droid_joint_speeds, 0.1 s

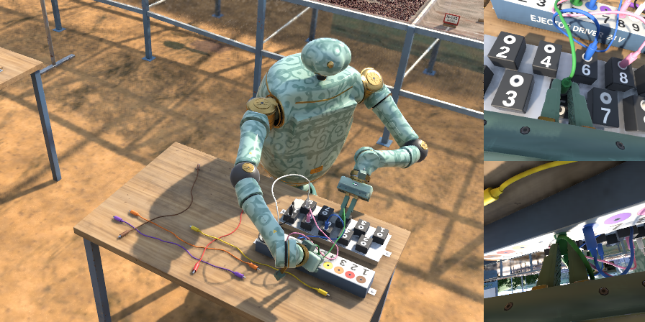R joints 95 45 -98 45 -73 114 33, 573 -318 76, -19 75 -63, -97 -25 0, 11. L joints 66 17 -74 116 55 -74 52, 456 -113 69, 39 -67 -63, -87 -50 -1, 12. Torso joints 241. Base. Camera 1452 -1159 1341, -67 42 -61, 51 86 4

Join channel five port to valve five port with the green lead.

[-0.04, -0.03, 0.00, -0.06, 0.01, 0.00, -0.04, 1.00, -0.02, 0.00, -0.01, -0.03, -0.03, 0.04, -0.02, 1.00, -0.002, 0.000, 0.000, 0.00]
